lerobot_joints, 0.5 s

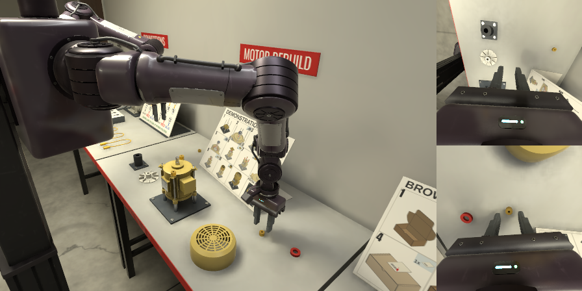R joints 90 51 -134 87 -45 2 -54, 457 -354 44, 0 0 -100, 0 100 0, 38. L joints 117 45 -129 106 -66 13 -129, 475 241 241, 0 0 -100, 100 -10 0, 26. Torso joints 860. Base. Camera -110 -711 635, 64 64 -43, 71 -70 2
{"right_j1.pos": 90.4, "right_j2.pos": 51.4, "right_j3.pos": -134.4, "right_j4.pos": 87.0, "right_j5.pos": -45.4, "right_j6.pos": 2.2, "right_j7.pos": -53.6, "right_grip.pos": 35, "left_j1.pos": 117.2, "left_j2.pos": 44.9, "left_j3.pos": -129.3, "left_j4.pos": 105.6, "left_j5.pos": -66.3, "left_j6.pos": 12.9, "left_j7.pos": -128.8, "left_grip.pos": 23, "t1.pos": 859.8, "forward.pos": 0.0, "left.pos": 0.0, "turn_left.pos": 0.0}

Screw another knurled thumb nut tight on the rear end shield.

{"right_j1.pos": 85.3, "right_j2.pos": 51.1, "right_j3.pos": -130.6, "right_j4.pos": 84.1, "right_j5.pos": -45.2, "right_j6.pos": 1.0, "right_j7.pos": -55.4, "right_grip.pos": 35, "left_j1.pos": 117.4, "left_j2.pos": 44.9, "left_j3.pos": -129.2, "left_j4.pos": 105.6, "left_j5.pos": -66.5, "left_j6.pos": 13.1, "left_j7.pos": -128.8, "left_grip.pos": 23, "t1.pos": 858.4, "forward.pos": -0.2, "left.pos": 0.1, "turn_left.pos": 0.0}
